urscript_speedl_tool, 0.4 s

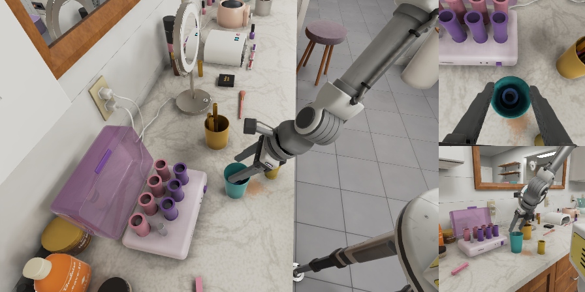R 48 502 318, -53 84 15, 27 0 96, 54. Camera 1484, 1 79 61, 100 -1 0

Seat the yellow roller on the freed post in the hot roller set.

speedl(in_tool([0.001, 0.044, -0.096, -0.09, 0.03, 0.11]), a=5)
rq_move(82)
